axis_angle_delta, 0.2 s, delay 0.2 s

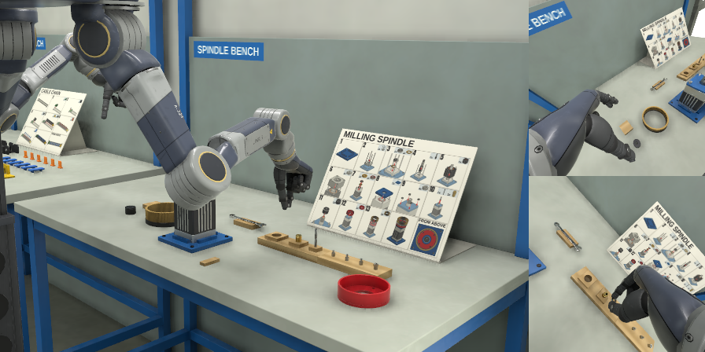R 529 -246 987, 1 0 -100, 96 27 1, 0, tips 15 36 124, 16 56 126, 7 45 63, -10 43 56, -22 42 51. L 463 350 1150, -9 -33 -94, -97 26 0, 96, tips 15 8 124, 24 -102 126, 6 -102 125, -10 -40 66, -21 -40 59. Base. Camera -551 -1220 1382, 70 68 -22, 70 -71 1

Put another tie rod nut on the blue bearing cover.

right position: -2.3 9.3 2.9; rotation: 0.03 0.10 -0.99 6.5; gripper: 0.0; thumb: 0.1 0.9 -0.3; index: 0.2 -1.0 -0.4; middle: 0.0 0.0 0.0; ring: 0.0 0.0 0.0; little: 0.0 0.0 0.0
left position: 0.0 0.0 0.0; gripper: 9.5; thumb: 0.0 0.0 0.0; index: 0.0 0.1 0.0; middle: 0.0 -0.1 0.0; ring: 0.0 -0.1 -0.1; little: -0.1 0.0 0.0
base: 0.0 0.0 0.0
